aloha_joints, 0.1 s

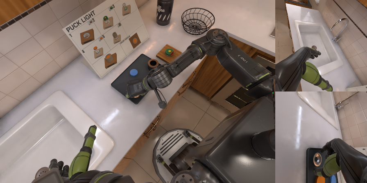R joints 93 11 -89 103 59 -65 27, 457 110 28, 31 -14 -94, 41 91 0, 35, tips 15 12 124, 15 81 126, 6 43 74, -10 40 66, -21 39 59. L joints 41 130 13 125 -72 89 -35, 304 376 350, 80 -19 -56, 0 -95 32, 96, tips 15 12 123, 21 -106 124, 4 -106 125, -13 -107 122, -28 -104 102. Torso joints 350. Base. Camera 183 267 684, 38 -24 -90, -62 -78 -5
[0.721, 2.267, 0.223, 2.180, -1.265, 1.548, -0.620, 1.00, 0.015, 0.012, 0.123, 0.021, -0.106, 0.124, 0.004, -0.106, 0.125, -0.013, -0.107, 0.122, -0.028, -0.104, 0.102, 1.631, 0.190, -1.561, 1.791, 1.035, -1.138, 0.469, 0.36, 0.015, 0.012, 0.124, 0.015, 0.081, 0.126, 0.006, 0.043, 0.074, -0.010, 0.040, 0.066, -0.021, 0.039, 0.059, 0.350, 0.000, 0.000, 0.000]

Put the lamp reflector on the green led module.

[0.721, 2.266, 0.223, 2.181, -1.265, 1.548, -0.620, 1.00, 0.015, 0.012, 0.123, 0.021, -0.106, 0.124, 0.004, -0.106, 0.125, -0.013, -0.107, 0.122, -0.028, -0.104, 0.102, 1.614, 0.192, -1.572, 1.793, 1.014, -1.128, 0.475, 0.30, 0.015, 0.017, 0.124, 0.015, 0.077, 0.126, 0.006, 0.044, 0.074, -0.010, 0.040, 0.066, -0.022, 0.039, 0.059, 0.350, 0.000, 0.000, 0.000]
